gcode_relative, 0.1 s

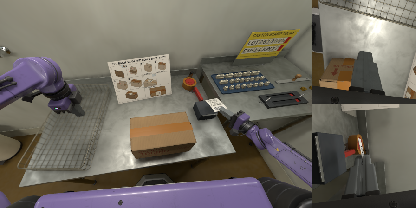R 451 -390 186, 89 39 -25, 23 10 97, 0. L 401 291 313, 0 0 -100, 100 0 0, 0. Base. Head -4 54. Camera 122 -4 732, 59 -4 -81, -7 -100 0

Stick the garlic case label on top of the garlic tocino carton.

T1 G91 G1 X0.0 Y0.0 Z0.0 A0.0 B0.0 C0.0 S0.0
